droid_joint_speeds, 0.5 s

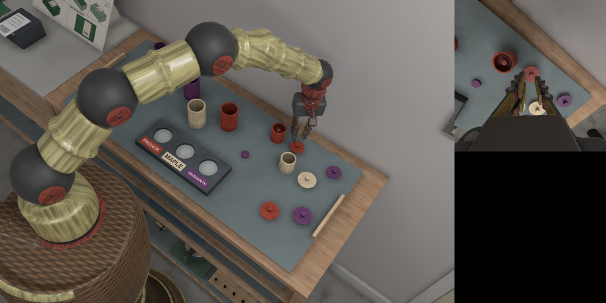R joints 43 50 23 58 1 49 -62, 575 -508 97, 0 1 -100, 31 -95 -1, 21. Torso joints 419. Base. Camera -311 -482 1232, 55 13 -83, 28 -96 3

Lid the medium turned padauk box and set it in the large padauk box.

[0.01, 0.03, 0.00, -0.02, 0.00, -0.01, -0.01, 0.84, 0.000, 0.000, 0.000, 0.000]
